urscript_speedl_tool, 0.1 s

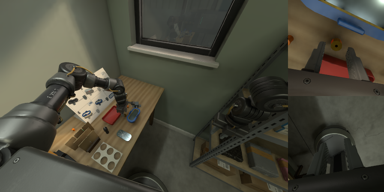R 371 484 207, 0 100 0, 83 0 -56, 31. L -163 676 464, 0 100 0, -29 0 -96, 39. Base. Camera 725, 0 71 70, 100 0 0

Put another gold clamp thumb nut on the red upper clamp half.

speedl(in_tool([0.000, 0.000, 0.000, 0.00, 0.00, 0.00]), a=5) # right
rq_move(184) # right
speedl(in_tool([0.007, 0.001, 0.059, 0.00, 0.00, -0.44]), a=5) # left
rq_move(164) # left
set_base([0.000, 0.000, 0.00])
